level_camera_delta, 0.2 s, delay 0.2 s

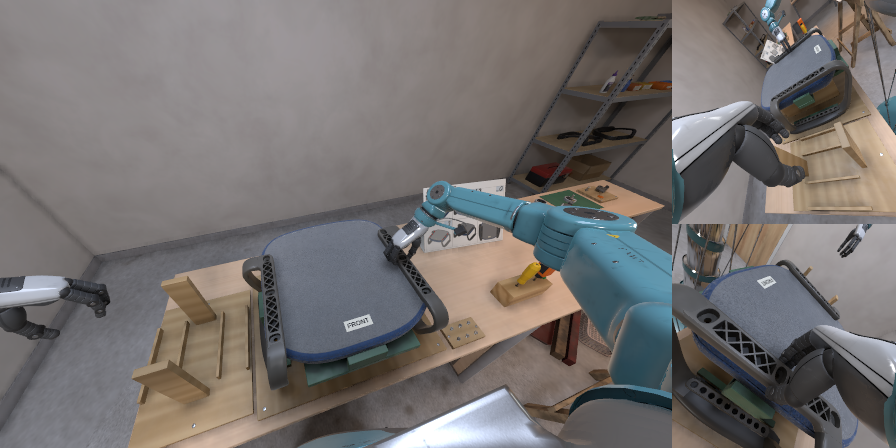R 203 539 451, 5 100 2, -95 5 -31, 34, tips 15 21 124, 21 70 125, 4 71 126. L -474 402 190, 0 100 0, -76 0 -65, 50, tips 15 -14 124, 21 -79 125, 4 -79 125. Base. Head -17 41. Camera 788, 0 66 75, 100 0 0

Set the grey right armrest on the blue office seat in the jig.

R500496499500502500485t502525493i500485496m500492498 L500500500500500500501t500500500i500500500m500500500 B500500500 E500500
